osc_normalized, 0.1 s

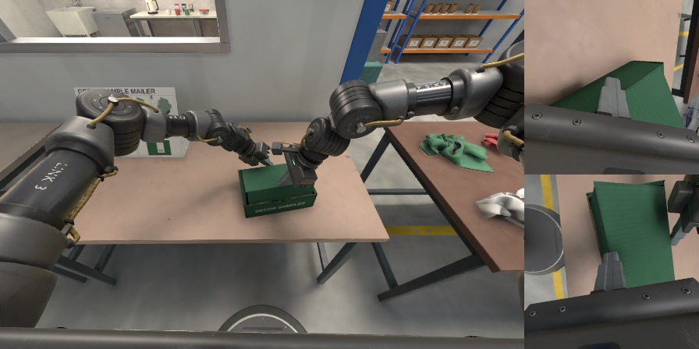R 496 -56 165, 14 38 -91, 95 20 23, 0. L 659 -20 77, 17 -62 -77, -31 -77 56, 0. Base. Head 1 48. Camera 129 1 607, 67 1 -74, 2 -100 0

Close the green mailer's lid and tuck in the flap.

[0.014, -0.001, -0.061, 0.000, 0.000, 0.000, 1.00, 0.000, 0.000, 0.000, 0.000, 0.000, 0.000, 1.00, 0.000, 0.000, 0.000, 0.000, 0.000]
